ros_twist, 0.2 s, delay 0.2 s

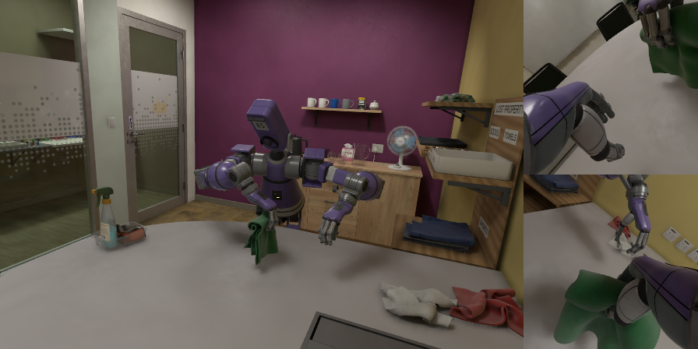R 590 40 163, 1 2 -100, 17 98 2, 6, tips 11 39 122, 17 59 125, 4 61 126, -13 57 122. L 619 272 154, 7 -5 -100, -82 57 -9, 46, tips 15 -16 124, 21 -78 125, 4 -77 126, -13 -78 121. Base. Camera 1693 223 617, -96 -18 -22, -19 98 4

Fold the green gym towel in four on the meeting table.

right_twist: {linear: {x: 0.000, y: 0.000, z: 0.000}, angular: {x: 0.00, y: 0.00, z: 0.00}}
right_gripper: {position: 0.000}
right_thumb: {thumb_x: 0.000, thumb_y: 0.000, thumb_z: 0.000}
right_index: {index_x: 0.000, index_y: 0.000, index_z: 0.000}
right_middle: {middle_x: 0.000, middle_y: 0.000, middle_z: 0.000}
right_ring: {ring_x: 0.000, ring_y: 0.000, ring_z: 0.000}
left_twist: {linear: {x: 0.000, y: 0.000, z: 0.000}, angular: {x: 0.00, y: 0.00, z: 0.00}}
left_gripper: {position: 0.047}
left_thumb: {thumb_x: 0.000, thumb_y: 0.000, thumb_z: 0.000}
left_index: {index_x: 0.000, index_y: 0.000, index_z: 0.000}
left_middle: {middle_x: 0.000, middle_y: 0.000, middle_z: 0.000}
left_ring: {ring_x: 0.000, ring_y: 0.000, ring_z: 0.000}
cmd_vel: {linear: {x: 0.000, y: 0.000}, angular: {z: 0.00}}
